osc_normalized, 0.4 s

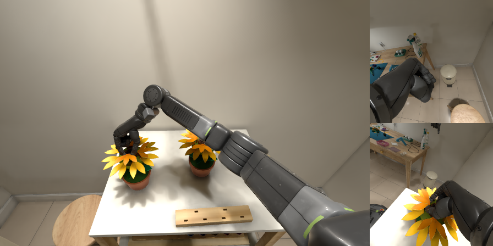R 505 57 1007, -32 12 -94, 21 98 5, 2, tips 16 33 124, 16 58 126, 7 44 72, -10 40 64, -22 39 58. L 487 610 1096, 34 4 -94, 15 -99 2, 0, tips 21 -44 80, 18 -47 124, 6 -44 74, -10 -40 67, -22 -39 60. Base. Head -16 39. Camera 77 -20 1465, 74 -22 -64, -28 -96 0

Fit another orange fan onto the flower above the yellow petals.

[-0.003, 0.003, -0.038, 0.000, 0.000, 0.000, 1.00, 0.000, 0.000, 0.000, 0.000, 0.000, 0.000, 0.000, 0.000, 0.000, 0.000, 0.000, 0.000, 0.000, 0.000, 0.000, 0.000, 0.000, 0.000, 0.000, 0.000, 0.000, 1.00, 0.000, 0.000, 0.000, 0.000, 0.000, 0.000, 0.000, 0.000, 0.000, 0.000, 0.000, 0.000, 0.000, 0.000, 0.000, 0.000, 0.000, 0.000, 0.000, 0.000]
